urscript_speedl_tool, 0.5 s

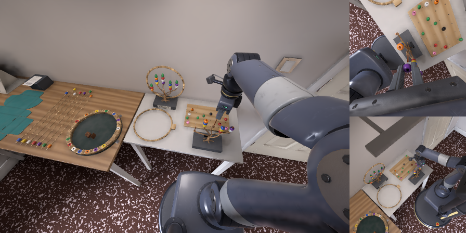R 193 425 323, 0 100 -1, 44 1 90, 19. Base. Camera 714, 0 81 59, 100 0 0

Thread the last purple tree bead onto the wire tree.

speedl(in_tool([-0.001, 0.002, 0.040, 0.00, 0.00, 0.00]), a=5)
rq_move(235)
set_base([0.000, 0.000, 0.000])
